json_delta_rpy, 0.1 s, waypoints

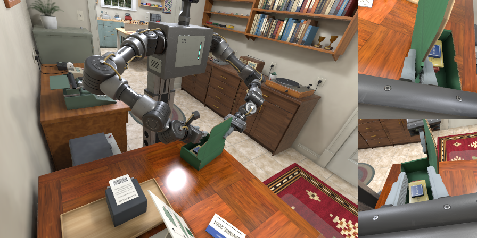R 494 -236 225, -6 93 -37, 100 6 -1, 36. L 516 -60 145, 1 -87 -50, -100 -1 0, 8. Base. Camera 874 -783 668, -59 62 -52, 66 74 13

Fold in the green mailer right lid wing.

{"right": {"position": {"x": 36.8, "y": -11.4, "z": 10.4}, "rotation": {"roll": 19.7, "pitch": 1.1, "yaw": -0.1}}, "left": {"position": {"x": -0.1, "y": 0.2, "z": 0.8}, "rotation": {"roll": -0.1, "pitch": 0.0, "yaw": 0.3}, "grip": 0.04}}
